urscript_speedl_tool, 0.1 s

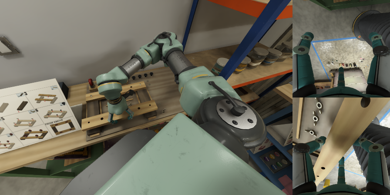R -129 510 272, 0 100 1, 32 1 -95, 71, tips 0 -50 147, 35 21 146, -34 21 146. L -509 322 -104, 0 100 0, 74 0 68, 142, tips 0 82 147, 71 -41 147, -71 -41 147. Base. Head -42 52. Camera 603, 0 79 61, 100 0 0

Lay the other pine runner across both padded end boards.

speedl(in_tool([0.014, 0.011, 0.038, 0.00, 0.00, 0.00]), a=5) # right
rq_move(155) # right
set_thumb([0.000, 0.000, 0.000]) # right
set_index([0.000, 0.000, 0.000]) # right
set_middle([0.000, 0.000, 0.000]) # right
speedl(in_tool([0.000, 0.000, 0.000, 0.00, 0.00, 0.00]), a=5) # left
rq_move(0) # left
set_thumb([0.000, 0.000, 0.000]) # left
set_index([0.000, 0.000, 0.000]) # left
set_middle([0.000, 0.000, 0.000]) # left
set_base([0.000, 0.000, 0.00])
set_head([0.00, 0.00])
